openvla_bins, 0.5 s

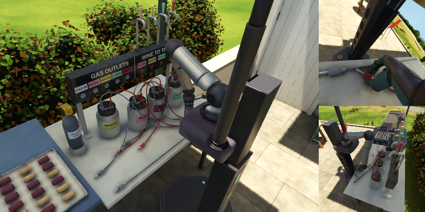R 214 129 1426, 0 78 63, 8 62 -78, 20, tips 15 30 124, 23 65 126, 6 64 125, -10 40 66, -21 39 59. Base. Camera 993, 5 -78 -62

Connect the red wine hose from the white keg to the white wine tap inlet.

128 129 129 128 128 128 48 128 130 128 128 125 128 128 126 128 128 128 128 128 128 128 128 128 128
